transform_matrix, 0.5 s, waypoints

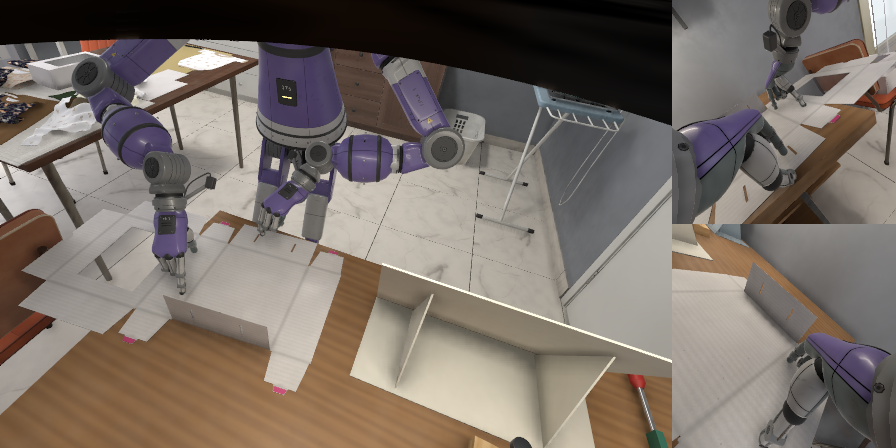R 451 -91 11, -2 7 -100, 95 31 1, 73, tips 15 -14 121, 15 104 124, 6 43 75, -10 40 66. L 279 33 19, 17 -21 -96, -89 39 -23, 13, tips 15 -28 124, 16 -68 125, 6 -44 74, -10 -40 66. Base. Camera 874 281 607, -75 -10 -66, -21 97 10
right matrix: -0.308 0.951 -0.016 0.451 0.949 0.308 0.069 -0.091 0.071 0.007 -0.997 0.011; gripper: 0.073; thumb: 0.015 -0.014 0.121; index: 0.015 0.104 0.124; middle: 0.006 0.043 0.075; ring: -0.010 0.040 0.066
left matrix: -0.420 -0.892 0.165 0.279 -0.900 0.386 -0.205 0.033 0.119 -0.235 -0.965 0.019; gripper: 0.013; thumb: 0.015 -0.028 0.124; index: 0.016 -0.068 0.125; middle: 0.006 -0.044 0.074; ring: -0.010 -0.040 0.066
base: 0.000 0.000 0.000

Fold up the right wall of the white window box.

right matrix: -0.301 0.953 -0.021 0.447 0.951 0.301 0.068 -0.093 0.071 0.000 -0.997 -0.004; gripper: 0.058; thumb: 0.019 -0.007 0.123; index: 0.016 0.092 0.127
left matrix: -0.419 -0.893 0.166 0.295 -0.901 0.384 -0.203 0.034 0.117 -0.235 -0.965 0.017; gripper: 0.017; thumb: 0.015 -0.025 0.125; index: 0.015 -0.068 0.126
